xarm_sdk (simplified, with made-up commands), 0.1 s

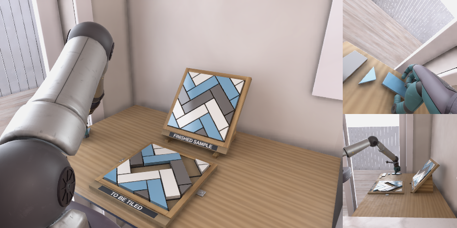R 585 448 5, 0 0 -100, 25 97 0, 29, tips 16 16 107, 16 78 108, 6 44 74, -10 40 66, -21 39 60. Base. Camera -101 -276 501, 83 38 -40, 42 -91 0
arm.set_servo_cartesian([584.5, 447.5, 5.0, 180.0, 0.1, 165.3])
arm.set_gripper_position(261)
arm.move_thumb(15.8, 16.2, 106.9)
arm.move_index(15.9, 77.7, 107.6)
arm.move_middle(6.4, 43.6, 74.0)
arm.move_ring(-9.5, 40.0, 65.9)
arm.move_little(-21.2, 39.3, 59.7)
base.move(0.0, 0.0, 0.0)

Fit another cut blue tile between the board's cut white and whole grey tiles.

arm.set_servo_cartesian([584.2, 447.6, 4.7, 180.0, 0.0, 165.4])
arm.set_gripper_position(249)
arm.move_thumb(16.4, 18.7, 106.4)
arm.move_index(16.3, 75.2, 107.5)
arm.move_middle(6.4, 43.6, 74.1)
arm.move_ring(-9.6, 40.0, 65.5)
arm.move_little(-21.1, 39.3, 59.8)
base.move(0.0, 0.2, 0.0)
